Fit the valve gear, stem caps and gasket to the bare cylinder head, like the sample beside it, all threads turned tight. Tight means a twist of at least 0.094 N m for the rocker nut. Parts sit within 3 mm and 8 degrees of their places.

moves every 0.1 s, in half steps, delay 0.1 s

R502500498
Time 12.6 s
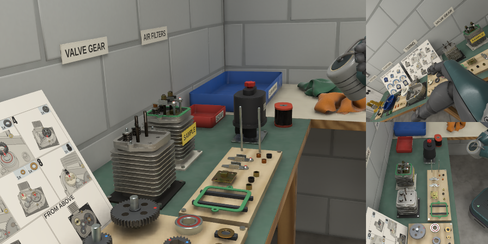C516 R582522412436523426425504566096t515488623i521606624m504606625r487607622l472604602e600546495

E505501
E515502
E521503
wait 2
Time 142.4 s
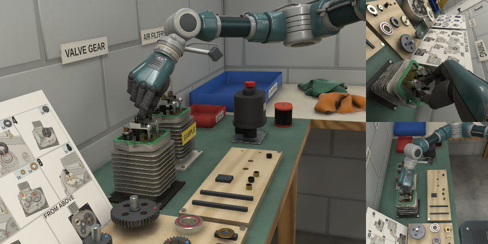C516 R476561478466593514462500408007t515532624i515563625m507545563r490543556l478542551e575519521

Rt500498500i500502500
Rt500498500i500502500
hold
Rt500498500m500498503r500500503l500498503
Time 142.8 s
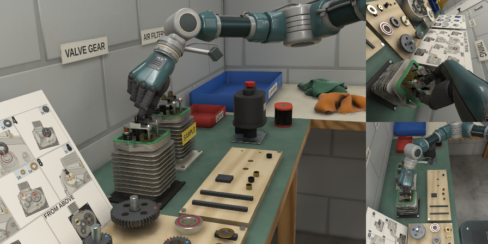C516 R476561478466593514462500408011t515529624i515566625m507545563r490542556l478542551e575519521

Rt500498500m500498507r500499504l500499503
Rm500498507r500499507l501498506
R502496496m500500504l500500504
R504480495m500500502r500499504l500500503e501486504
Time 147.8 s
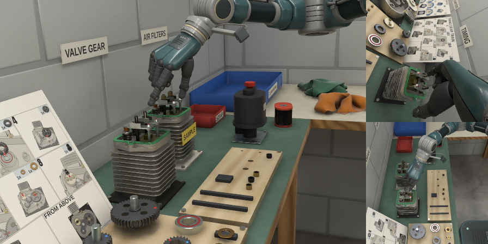C516 R491550477472594518433494426053t516500624i515593627m506543574r490540566l479539559e587513528

R550520492490548500500t500511487i500493491
R546524492489550498500t500511484i500489483
R546530492489550498500t501510489i501489484
R544534493489550498500t501512494i501491490
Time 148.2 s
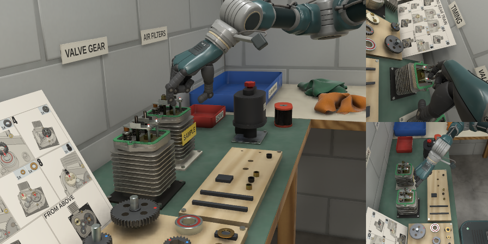C516 R501554476479596519411490455033t516514610i515580613m506543574r490540566l479539559e595516530

R541540493490550500500t501510498i502490497e514526495
R540544494490552500500t501505499i501494499
R538546495492550499500t500500499i501495500
R538548495490550497500t500499500i500496500
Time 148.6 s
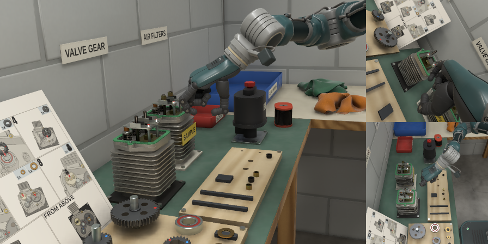C516 R510563475486597518401488490018t517524606i517570607m506543574r490540566l479539559e598522529

R539548492489550498500
R539548492489550498500t500503500
R540546494492550499500t500501500
R541546496492550499500t500503499i501497499m500500499r500500498l500500499
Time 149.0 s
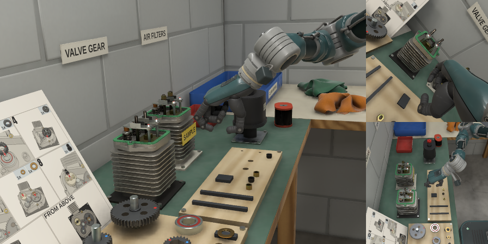C516 R517572474492599514403489521016t517524606i517567608m506543574r490540566l479539559e599531526

R541546496490550500500t500501500i500499500m500500501r500500499l500500501e503538481
R540546494489550498500t500502499i500498499m500500499l500500499e502536479
R540546494489550498500t500501500i499501500m500500501r500500501l500500501e504538478
R540548494492550499500e507540475
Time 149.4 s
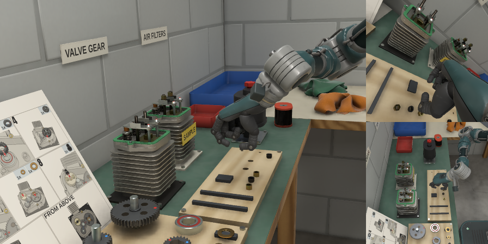C516 R527583474497600508419493559012t517527606i518565607m506543574r490540565l479539559e599539521

R541550496492550499500i500501501
R538550495492546499500
R525546497494530499500
R512540499497514500500
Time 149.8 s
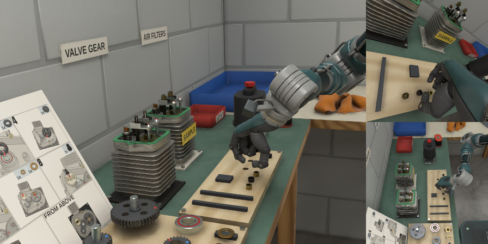C516 R535593473499600501444498582013t517527606i517566608m506543574r490540566l479539560e601548516

R503524498
hold
R500500497
hold
hold
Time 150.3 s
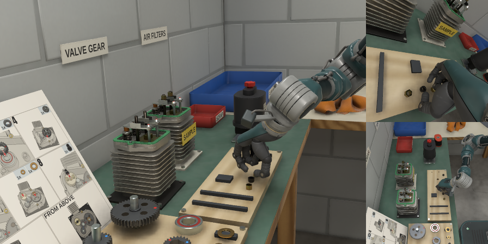C516 R535598473500600501446499584013t517527606i518566608m506543574r490540566l479539560e603550514

R503512498
R503524498
R503526498
R502520499
R500510497500500500500
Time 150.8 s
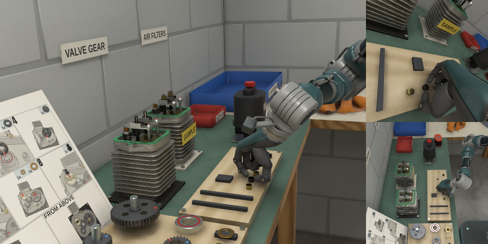C516 R536602473500600501446499584013t517527606i518566608m506543574r490540566l479539560e604551514

hold
hold
Rt500504500i500496500
hold
Ri500496500
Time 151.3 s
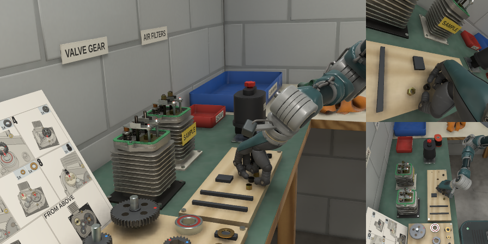C516 R535603473499600501446499584010t517529606i518564607m506543574r490540566l479539560e604552513

Rt500503501i500496501
Ri500496501
Rt500502500i500496500
Rt501503499i501495500
Rt501499499i500499499
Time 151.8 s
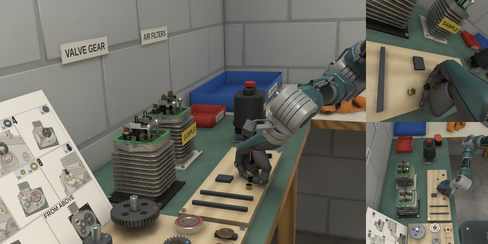C516 R535602473499600501446499584004t517532607i518560608m506543574r490540566l479539560e604552513

Rt501502499i501497499m500500498r500500498l500500498
Rt500502498m500500497r500500497l501500497
Rt500504498m500500497
Ri500497499m500500497r500500497l501501497
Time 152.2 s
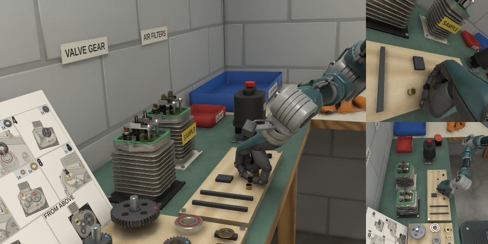C516 R535603473500600501446499584003t518533606i519559607m506543573r490540564l479539558e604552513

Rt500503499m500500497r500500497
Ri500496499m500500497l500500498
Rm500500497r500500497l500500498
R498492497m500500497l500500498
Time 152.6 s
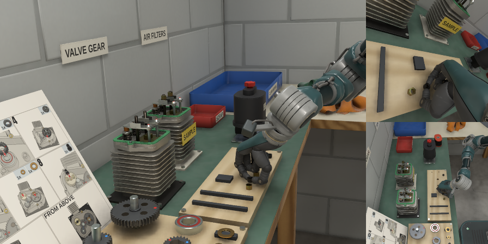C516 R535603473500600501446499584002t518534606i518559607m506543569r490540561l479540555e604552513

R490476497500498500500
R468454496501490502500t500502500m500501498r500501499l500501499e471482511
R439432494501482502500t500501500i501498499m500501499
R417416492501476502500m500501501r500502500
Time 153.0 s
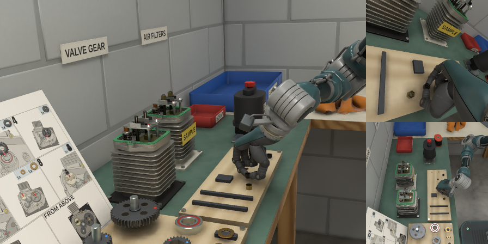C516 R533598473499600501444499583002t518534606i518559608m506544566r490540559l479540553e602550514

R407408492501472502500i500498499m500500502r500501501l500500501
R407404492501470502500
R407404492501472502500e429454503
R407404492502472503500e430448500
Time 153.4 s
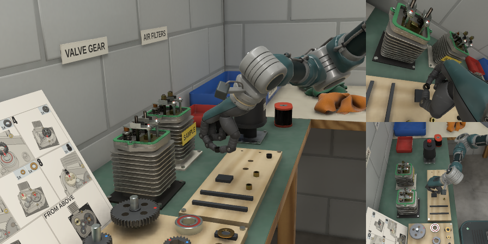C516 R514580472499600501429498571003t518533607i518559608m506544567r490542559l478541554e588544515

R407406492502472503500
R405414490501472502500
R404426492501472502500
R404450492501474504500
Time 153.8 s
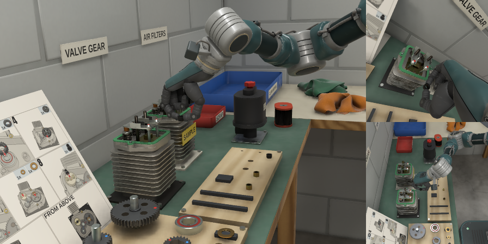C516 R494561471497600502417497555003t518533607i518559608m506544567r490542560l478541554e573534513

R405476490501476504500
R424502492501482502500l501500501
R451522496501490502500t500503499i501496499l501500500e482498485
R479526498500496503500i501496498m500500499
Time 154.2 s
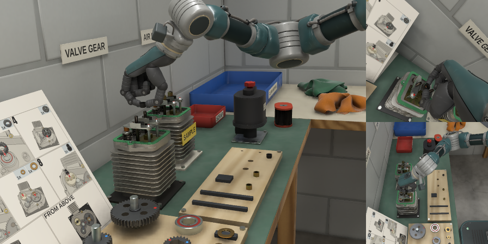C516 R475555469496600502408496540003t518533607i518559608m506544567r490542560l478541554e563529508

R496516498t500504498i501495498r500500499l500500499
R502504499501500502500t500503499i500497499
Rt500502499
Rm500500501r500500501l500500501
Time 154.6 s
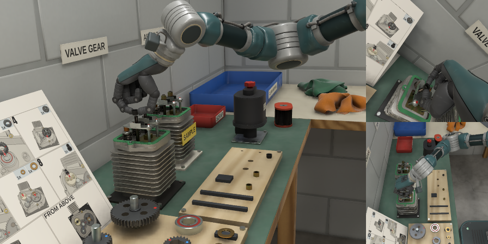C516 R472558469495600502408495538003t517533606i518558608m506544566r490542559l479541554e563530508

hold
Ri501497498
hold
hold
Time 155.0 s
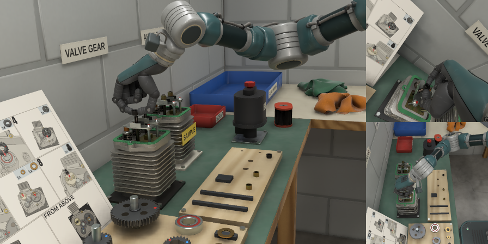C516 R472558469495600502408495538003t517533607i518558608m506544567r490542560l478541555e563530508

R503506498
R504512499498500501500
R503520498
R503522498
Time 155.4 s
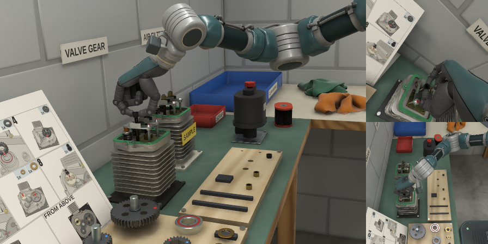C516 R472560470495600501408495538003t517533607i519558608m506544567r490542560l478541555e563530508

R502520496
R500514497
R500508497
hold
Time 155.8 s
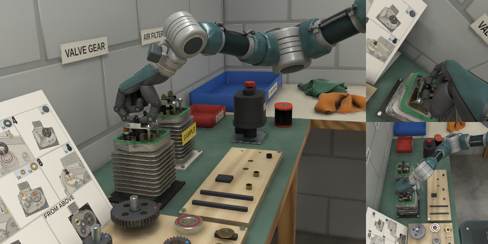C516 R472564470495600501408494538003t517533606i519558608m506544567r490542560l478541555e564532508

hold
hold
Rt500501500i500498500
Rt500500499i500499500
Rt500499500i500501500
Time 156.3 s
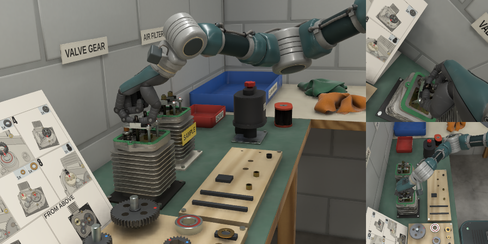C516 R473564470495600501408495538003t517533606i519558608m506544567r490542560l478541555e564533508

Rt500498500i500502499
Rt500497501i500503500
Rt500496501
Rt500494501i499505500m500500503r500500502l500500502
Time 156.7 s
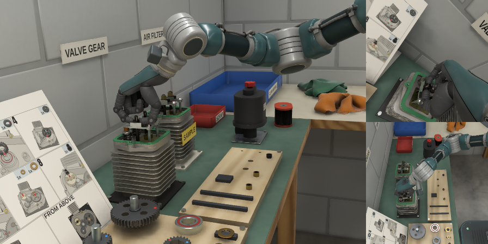C516 R473564470495600501408495538005t517532606i519560608m506544567r490542560l478541555e564533508

Rt500494501m500499505
Rt500494500m500500505
Rm500500504r500500502l500500502
hold
